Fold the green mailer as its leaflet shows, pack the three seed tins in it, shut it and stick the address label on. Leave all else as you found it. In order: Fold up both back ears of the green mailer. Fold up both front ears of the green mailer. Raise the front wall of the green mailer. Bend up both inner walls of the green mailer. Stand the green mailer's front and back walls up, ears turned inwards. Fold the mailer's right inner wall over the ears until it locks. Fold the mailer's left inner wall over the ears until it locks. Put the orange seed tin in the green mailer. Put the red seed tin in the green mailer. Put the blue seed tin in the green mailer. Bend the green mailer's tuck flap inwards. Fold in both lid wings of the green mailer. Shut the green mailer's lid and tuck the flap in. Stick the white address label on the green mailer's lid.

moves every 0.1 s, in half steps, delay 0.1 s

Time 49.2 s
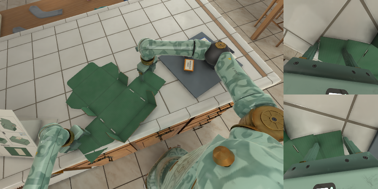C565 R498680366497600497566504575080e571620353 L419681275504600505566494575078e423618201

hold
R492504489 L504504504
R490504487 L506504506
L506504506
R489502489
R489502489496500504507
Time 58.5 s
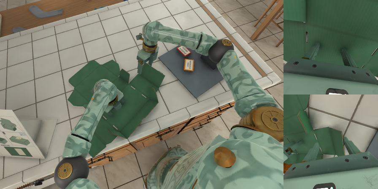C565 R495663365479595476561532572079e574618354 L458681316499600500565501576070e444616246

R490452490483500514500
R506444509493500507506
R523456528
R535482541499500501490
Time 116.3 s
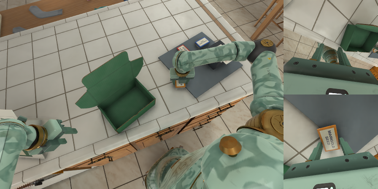C565 R544676351512599509599488499052e610615349 L425639274520597517574474562045e420598194

hold
hold
hold
R503504500
R503460500
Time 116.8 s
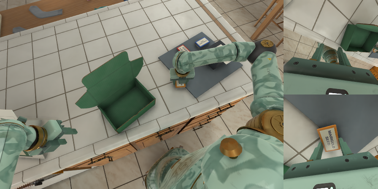C565 R544676351512599509599488499051e610615349 L425639274520597517574474562045e420598194

R501408498499498502500
R491380489496484502500
R472386477493468502500
R442424464490450505500
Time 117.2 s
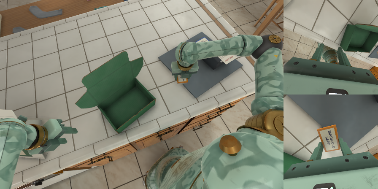C565 R543661350510599509599489504051e611608349 L425639274520597517574474562045e420598194

R412462452486440507500e427498515
R395484448489450507500e397508513
R385494450493466505500
R379498451496478505500
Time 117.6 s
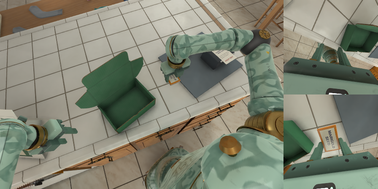C565 R523650340504600503590495544051e589605352 L425639274520597516574474562045e420598194

R380500453499484504500
R380500453499486504500e383508477
R380500453499488504500e384512467
R381500455499488504500e387510457
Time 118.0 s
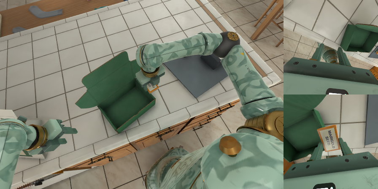C565 R500650331503600501584497554051e569605349 L425639274520597517574474562045e420598194

R386506456499488504500e398514451
R403526463499490504500
R428550471500492506500
R462570483
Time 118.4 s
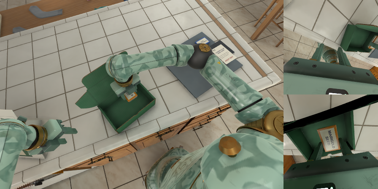C565 R474655321502600500579499561051e543611337 L425639274520597517574474562045e420598194

R488578495
R500580500
R502576501
R502556501500500500500
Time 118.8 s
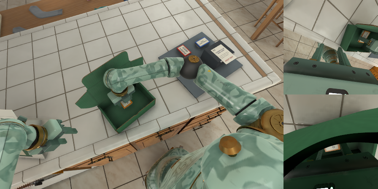C565 R471672320500600500578500562051e543622335 L425639274520597517574474562045e420598194

R500534500
R501516498
R501514498501500498510
R501514498501500498508
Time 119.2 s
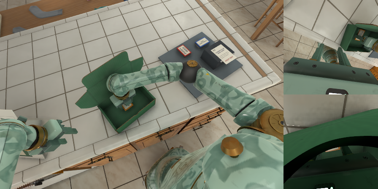C565 R471677320499600500578501562051e543624335 L426639274519597517574474562045e420598194

hold
hold
hold
hold
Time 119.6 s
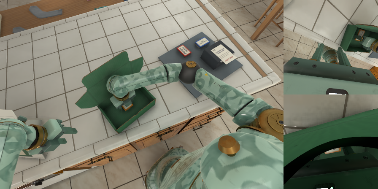C565 R471679320500600500578500562059e543625335 L425639274520597517574474562045e420598194

hold
hold
hold
R503498500
R506498500
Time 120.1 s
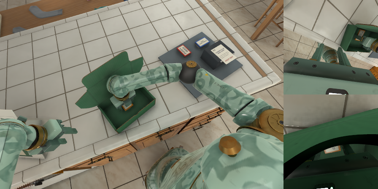C565 R471679320500600500578500562059e543625335 L425639274520597517574474562045e420598194

hold
hold
hold
R500444500e497474503
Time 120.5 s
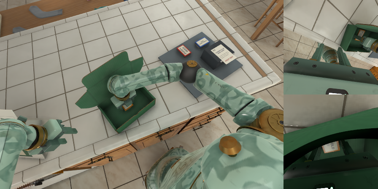C565 R472679320500600501578500562059e543625335 L425639274520597517574474562045e420598194

R503392500
R515378507
R534392518498502499505
R566430540
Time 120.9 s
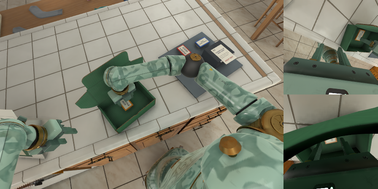C565 R474658321500600501578500562059e546611339 L425639274520597517574474562045e420598194

R593470557498502499503
R608490567e606502551
R611494567500502500503e609508542
R609498566e612506532
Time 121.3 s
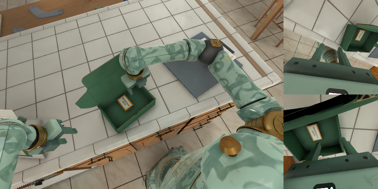C565 R491652332499600500579500561068e562609347 L425639274520597517574474562045e420598194

R608498567498502499503e610504522
R608498570500504497500e605506512
R606498573500504497503
R600500579
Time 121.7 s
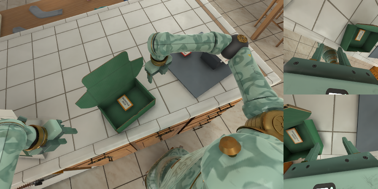C565 R516651349499600500580500559077e591611352 L425639274520597517574474562045e420598194

R594502587500502497500
R586502593501504498500
R581504597500504500505
R579504598500504500500
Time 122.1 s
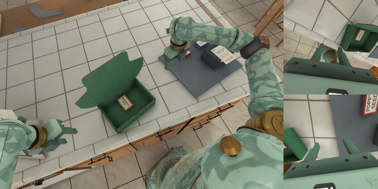C565 R534652366499600500581500558077e604612351 L425639274520597517574474562045e420598194

R578506603501504498500
R575506603501504498500e511514496
R571514599501504498503
R553546586
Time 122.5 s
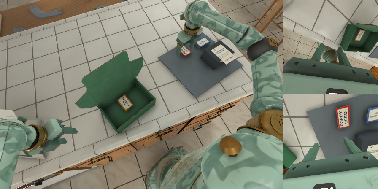C565 R550653389499600499583501556082e610614349 L425639274520597517574474562045e420598194

R531572565503502500500
R513554537
hold
R500500500
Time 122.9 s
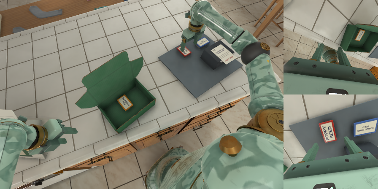C565 R558664403499600499584501555085e607619350 L425639274520597517574474562045e420598194

hold
hold
hold
hold
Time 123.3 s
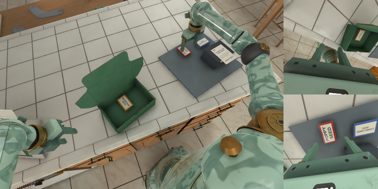C565 R558664403499600500584500555085e607619350 L425639274520597517574474562045e420598194

R498500499
hold
hold
R500498500
hold
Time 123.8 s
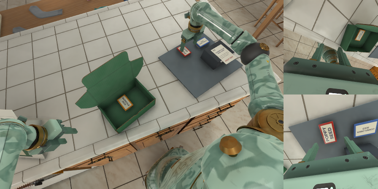C565 R558664403500600500584500555085e607619350 L425639274520597517574474562045e420598194

R501510496500500500491
R503530487
R504542485500498500489
R502540488
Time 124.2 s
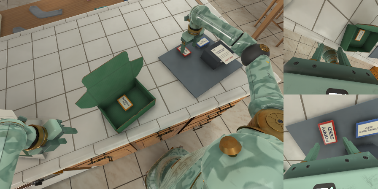C565 R558669402500600500584500555072e608621349 L425639274520597517574474562045e420598194

R501534496
R501532498
R501524498500500500468
hold
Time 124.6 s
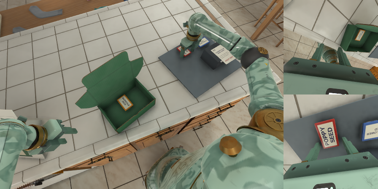C565 R558677401499600500583501555051e609624348 L425639274520597517574474562045e420598194

R501502498
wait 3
R501446498
R497392495
R484378476
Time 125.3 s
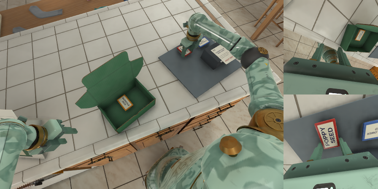C565 R558669401499600500583500555051e610620349 L425639274520597516574474562045e420598194

R466396448
R446436421498498499500
R431472402498496499500
R424490391500494500500
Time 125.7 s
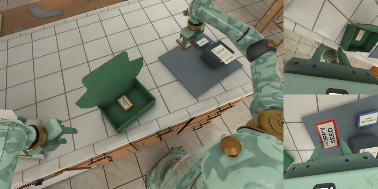C565 R549652388500600501583499556051e609613350 L425639274520597517574474562045e420598194

R422492387499496502500
R419492388497496500500
R418494392497496500500
R413494395
